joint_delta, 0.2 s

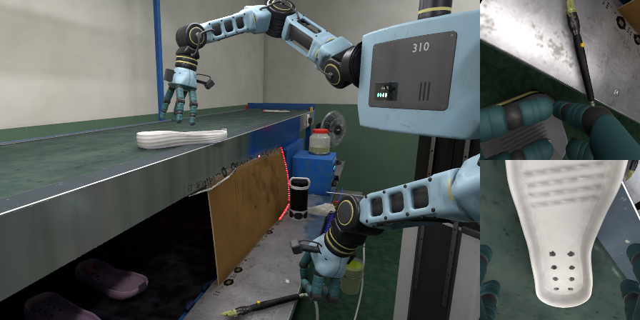R joints -24 132 11 95 -53 58 94, 515 -395 1149, 22 3 -97, -14 99 0, 112, tips 18 -67 131, 19 66 131, -19 66 131, -19 -66 131. L joints 63 30 -116 107 -145 34 -2, 331 -17 815, 14 -49 -86, -29 -85 43, 0, tips 1 0 132, 19 -13 106, -19 -13 105, -19 12 106. Torso joints 799. Camera 718 503 1220, -39 -90 -21, -92 40 0

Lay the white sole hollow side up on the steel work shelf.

R460499496506486453507500t500500500i500500500m500500500r500500500 Lt500500500i500500500m500500501r500500500
